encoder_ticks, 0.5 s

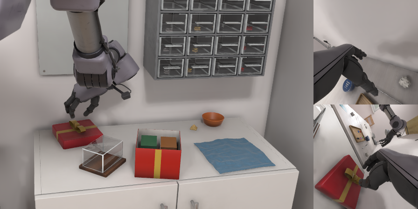R joints 32 1 56 52 -96 -130, 537 -122 95, 28 37 -89, -56 81 16, 34, tips 15 22 124, 23 71 125, 5 71 125, -11 40 66, -27 38 59. L joints -11 -2 111 -35 -82 71, 371 352 144, 9 -3 -100, -33 -94 0, 96, tips 15 12 123, 26 -105 124, 5 -106 125, -16 -106 122, -40 -102 103. Torso joints 601. Base. Camera -756 -413 666, 93 2 -37, 5 -100 5
2413,2059,2686,2644,955,568,34,15,22,124,23,71,125,5,71,125,-11,40,66,-27,38,59,1919,2021,3314,1648,1113,2858,96,15,12,123,26,-105,124,5,-106,125,-16,-106,122,-40,-102,103,601,0,0,2048

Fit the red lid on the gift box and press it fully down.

2418,2057,2665,2638,966,557,33,15,23,124,23,71,125,5,72,125,-12,40,66,-27,38,59,1919,2021,3314,1649,1112,2858,96,15,12,123,26,-105,124,5,-106,125,-16,-106,122,-40,-102,103,601,0,0,2048
